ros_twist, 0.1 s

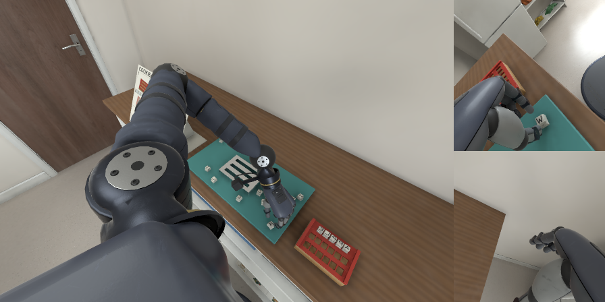R 486 -199 470, 0 0 -100, 100 0 0, 96, tips 15 -12 123, 21 106 124, 4 106 125, -13 107 122, -28 104 102. L 347 207 57, 0 0 -100, -5 100 0, 11, tips 15 -29 125, 15 -65 126, 6 -43 74, -10 -40 66, -22 -39 59. Base. Head 59 47. Camera 92 68 651, 35 58 -73, 85 -52 0

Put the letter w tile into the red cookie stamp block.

right_twist: {linear: {x: 0.000, y: 0.000, z: 0.000}, angular: {x: 0.00, y: 0.00, z: 0.00}}
right_gripper: {position: 0.096}
right_thumb: {thumb_x: 0.000, thumb_y: 0.000, thumb_z: 0.000}
right_index: {index_x: 0.000, index_y: 0.000, index_z: 0.000}
right_middle: {middle_x: 0.000, middle_y: 0.000, middle_z: 0.000}
right_ring: {ring_x: 0.000, ring_y: 0.000, ring_z: 0.000}
right_little: {little_x: 0.000, little_y: 0.000, little_z: 0.000}
left_twist: {linear: {x: -0.002, y: -0.009, z: -0.012}, angular: {x: 0.00, y: 0.00, z: 0.00}}
left_gripper: {position: 0.010}
left_thumb: {thumb_x: 0.000, thumb_y: 0.000, thumb_z: 0.000}
left_index: {index_x: 0.000, index_y: 0.000, index_z: 0.000}
left_middle: {middle_x: 0.000, middle_y: 0.000, middle_z: 0.000}
left_ring: {ring_x: 0.000, ring_y: 0.000, ring_z: 0.000}
left_little: {little_x: 0.000, little_y: 0.000, little_z: 0.000}
cmd_vel: {linear: {x: 0.000, y: 0.000}, angular: {z: 0.00}}
head: {pan: 0.00, tilt: 0.00}
